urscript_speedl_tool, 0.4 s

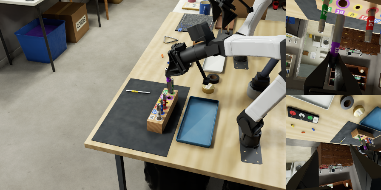R 322 547 1244, -54 82 -19, 32 -1 -95, 75. L 78 625 958, -81 50 30, -35 0 -94, 17. Camera 790, -2 60 80, 100 4 0

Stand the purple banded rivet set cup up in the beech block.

speedl(in_tool([0.000, 0.000, 0.000, 0.00, 0.00, 0.00]), a=5) # right
rq_move(0) # right
speedl(in_tool([0.009, 0.000, 0.004, 0.00, -0.02, 0.01]), a=5) # left
rq_move(231) # left
